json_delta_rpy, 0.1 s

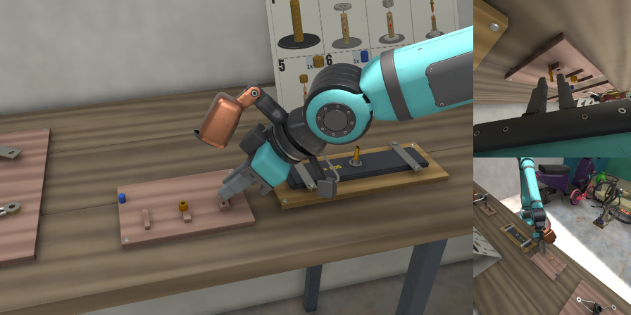R 624 407 45, 54 40 -74, -59 81 0, 17. Camera 151 756 504, 65 -50 -57, -61 -79 -1

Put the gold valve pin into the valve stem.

{"arm": {"position": {"x": -0.1, "y": 0.6, "z": -0.3}, "grip": 0.09}}
